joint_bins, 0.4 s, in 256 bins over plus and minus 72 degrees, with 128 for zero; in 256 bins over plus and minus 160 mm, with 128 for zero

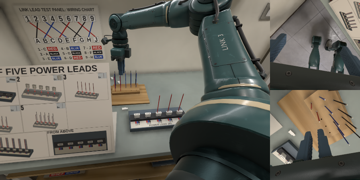R joints -44 137 35 77 126 -80 -17, 518 -363 151, 1 1 -100, 54 -84 0, 12. L joints 140 38 -120 85 -53 98 -141, 461 233 269, 0 0 -100, 0 -100 0, 110. Torso joints 260. Base. Head -43 35. Camera 94 -60 405, 60 -55 -58, -68 -73 0

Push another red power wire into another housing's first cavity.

125 129 129 125 128 130 126 29 128 128 128 128 128 128 128 255 128 128 128 128 128 128
